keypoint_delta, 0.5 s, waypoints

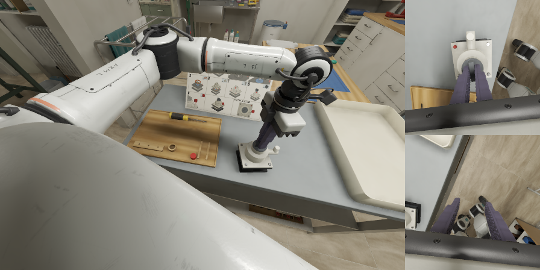R 415 261 -15, 0 100 0, 9 0 -100, 56. L 204 387 264, 0 100 0, 9 0 -100, 11. Base. Head 32 52. Camera 527, 0 79 61, 100 0 0

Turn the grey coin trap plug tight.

R500500500 L500502500504500452498500548
